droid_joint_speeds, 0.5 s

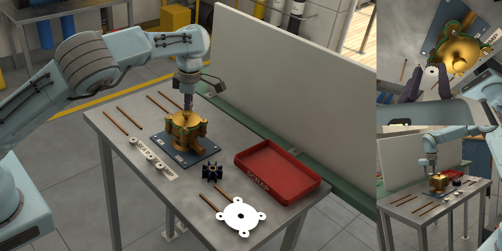R joints 47 47 60 84 -67 87 -140, 607 -133 118, 0 -1 -100, -75 -66 0, 34. Torso joints 478. Base. Camera 31 -811 717, 52 61 -60, 78 -63 4

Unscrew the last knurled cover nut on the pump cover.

[-0.25, -0.25, -0.57, 0.07, 0.56, -0.30, 1.16, 0.52, 0.001, 0.000, 0.000, 0.000]
